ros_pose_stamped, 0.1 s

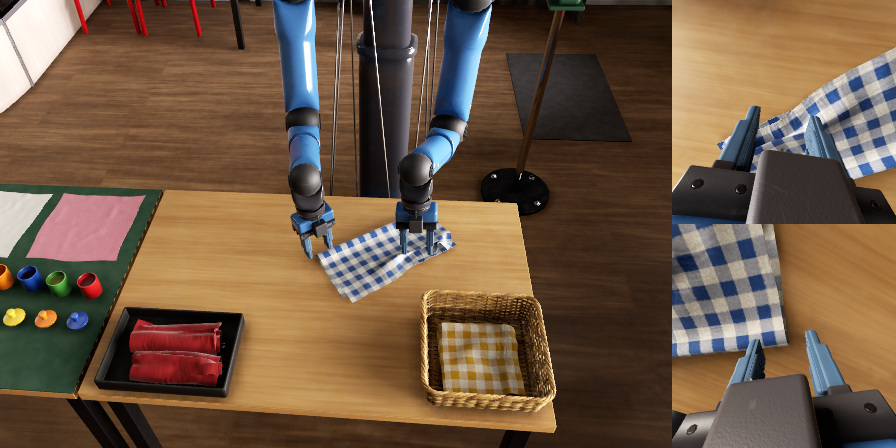R 491 -92 57, 2 8 -100, 65 -76 -5, 46. L 476 154 80, 16 9 -98, 5 -100 -9, 50. Base. Camera 1448 169 1156, -68 -15 -72, -18 98 -3
right_pose: {position: {x: 0.4914, y: -0.0918, z: 0.0569}, orientation: {x: -0.938, y: -0.345, z: -0.022, w: 0.035}}
right_gripper: {position: 0.0463}
left_pose: {position: {x: 0.4756, y: 0.1542, z: 0.0802}, orientation: {x: -0.996, y: -0.020, z: -0.080, w: 0.045}}
left_gripper: {position: 0.0505}
base: {forward: 0.0000, left: 0.0000, turn_left: 0.000}

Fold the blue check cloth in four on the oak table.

right_pose: {position: {x: 0.4901, y: -0.0904, z: 0.0561}, orientation: {x: -0.939, y: -0.342, z: -0.021, w: 0.035}}
right_gripper: {position: 0.0433}
left_pose: {position: {x: 0.4852, y: 0.1449, z: 0.0800}, orientation: {x: -0.994, y: 0.060, z: -0.077, w: 0.043}}
base: {forward: 0.0000, left: -0.0002, turn_left: 0.000}
